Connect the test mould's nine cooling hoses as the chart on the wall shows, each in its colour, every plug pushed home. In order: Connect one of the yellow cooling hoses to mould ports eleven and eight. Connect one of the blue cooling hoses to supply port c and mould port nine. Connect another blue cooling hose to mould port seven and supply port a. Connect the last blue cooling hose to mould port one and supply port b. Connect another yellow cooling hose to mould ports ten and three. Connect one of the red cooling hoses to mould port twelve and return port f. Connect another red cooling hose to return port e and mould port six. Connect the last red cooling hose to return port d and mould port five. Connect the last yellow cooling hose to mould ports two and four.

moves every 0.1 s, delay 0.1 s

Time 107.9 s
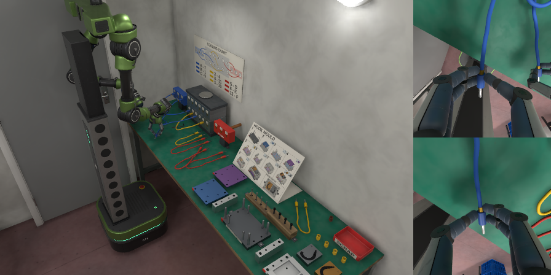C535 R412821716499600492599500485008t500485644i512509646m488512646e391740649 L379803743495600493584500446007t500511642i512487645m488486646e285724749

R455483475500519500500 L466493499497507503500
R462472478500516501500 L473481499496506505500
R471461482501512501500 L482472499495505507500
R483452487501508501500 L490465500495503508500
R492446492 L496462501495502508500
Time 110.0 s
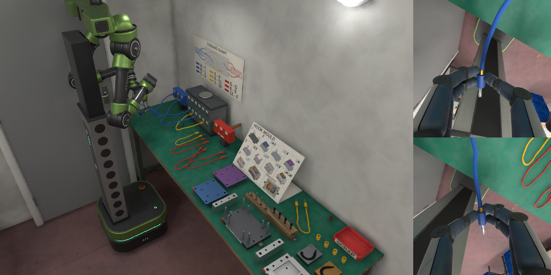C535 R397769705497600493592500462008t500485644i512509646m488512646e383733625 L367770742470593477577510438007t500511642i512487645m488486646e291725734

R516501506503482490500
R521501507506477485500 L501500501500501500500
R525501508509473480500 L504500502500506500500
R528501508511470477500 L508500504501514500500
R529501507510467476500 L513500506502523500500
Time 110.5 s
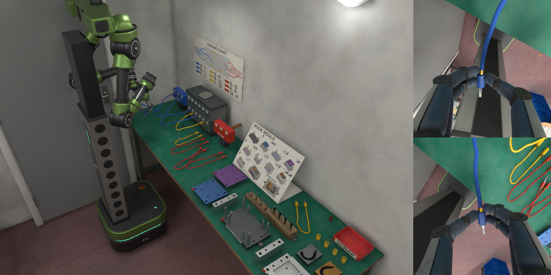C535 R404770707514599500598486486008t500485644i512509646m488512646e385734627 L367770743469593478576510435007t500511642i512487645m488486646e292726734

R529501507509466477500 L517500508504531500500
R525501506506469480500 L520501510506535498500
R521501506504473483500 L521501511508537496500
R517501505502476486500 L521501511511536492500
R515501504502478487500 L520500511513536489500
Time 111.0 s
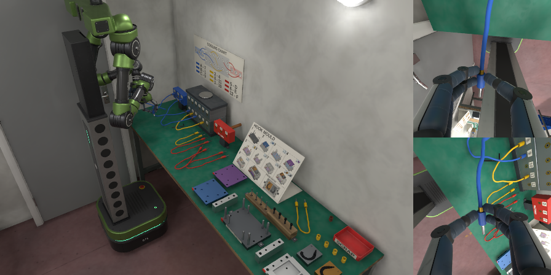C535 R414770710536591520589460522008t500486644i512509646m488512646e386732623 L374770747466594498544514411007t500511642i512487645m488486646e302732744

R515501503501478488500 L520500511514536486500
R515501503500478489500 L520500511515536485500
R515501503499478489500 L519500511515537485500
R515501504499478490500 L518501511515538486500
R515501504498478490500 L516501510513534488500
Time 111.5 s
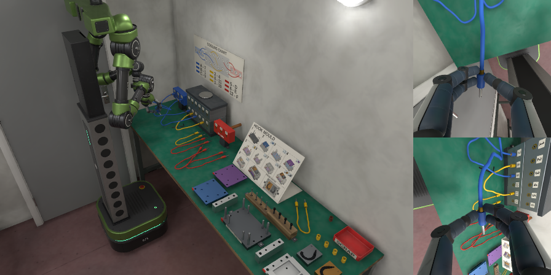C535 R420771712541585532572448545008t500486644i512510646m488512646e386732622 L382770752490596527503527404007t500511642i512487645m488486646e304734753

R515501504497478490500 L513500509511530491500
R515501504497478490500 L511500507509525493500
R516500504496477490500 L510500507508523494500
R520501506494472489500 L510501506508522495500
R525501507491467488500 L509501506508522496500
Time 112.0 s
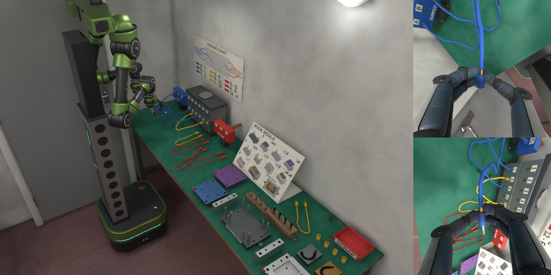C535 R426771714541581542549442565008t500486644i512510646m488512646e385732622 L388771755513591539472542413007t500511642i512487645m488486646e302733757

R529501508488463488500 L509501506508523496500
R531501509487462489500 L509501507508523497500
R532501510486463492500 L509501507507523497500
R533501510486464496500 L510501507508523498500
R533500510487465499500 L510500507508523498500
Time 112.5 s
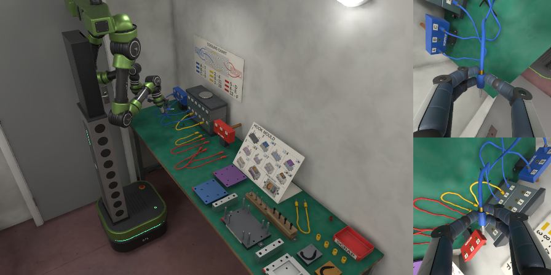C535 R437771718531583547505449586008t500486644i512510646m488512646e383735630 L392771758529586542451551430007t500511642i512487645m488486646e301733759

R533500509489466501500 L510500507508523498500
R532500508494466500500 L509501507508523499500
R530501507499467499500 L509501506508523500500
R524501505502472498500 L509501506508523500500
R518501503503478498500 L510500506509523501500
